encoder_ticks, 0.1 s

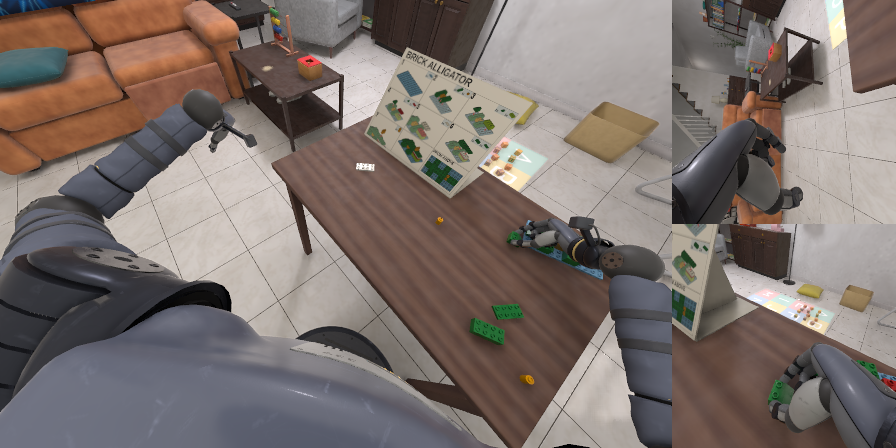R joints 15 44 -10 92 54 -54 31, 587 -335 26, 12 48 -87, 97 -24 0, 14, tips 15 26 124, 15 66 125, 7 44 69, -10 40 61, -21 40 55. L joints 20 67 -15 104 25 -81 17, 513 560 142, -10 56 -82, -98 -18 0, 34, tips 15 -13 124, 15 -80 125, 6 -44 74, -10 -40 66, -21 -39 59. Torso joints 616. Base. Camera 115 26 574, 50 20 -84, 37 -93 0
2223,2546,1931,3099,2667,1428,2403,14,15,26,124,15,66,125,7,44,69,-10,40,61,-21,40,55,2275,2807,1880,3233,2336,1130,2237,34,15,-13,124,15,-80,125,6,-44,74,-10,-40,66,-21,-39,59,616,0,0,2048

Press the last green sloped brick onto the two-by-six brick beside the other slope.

2242,2567,1930,3114,2680,1398,2398,0,18,50,116,19,43,116,7,44,66,-10,40,59,-20,40,54,2275,2808,1880,3233,2336,1130,2238,34,15,-13,124,15,-80,125,7,-44,74,-10,-40,66,-22,-39,60,616,0,0,2048
